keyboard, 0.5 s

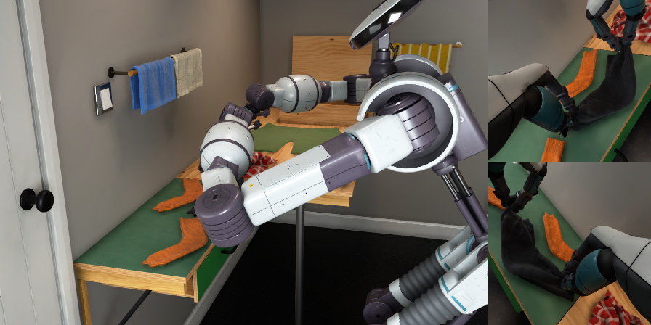R -56 594 1867, 1 100 1, -98 1 -21, 0, tips 23 45 154, 30 64 155, 9 60 154. L -104 591 1660, -1 100 0, 73 1 -68, 0, tips 21 -49 154, 32 -65 155, 3 -60 154. Base. Camera 1491, -1 31 95, 100 2 0

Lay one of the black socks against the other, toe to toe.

R> a19 f24 w9 L> a20 f25 w5
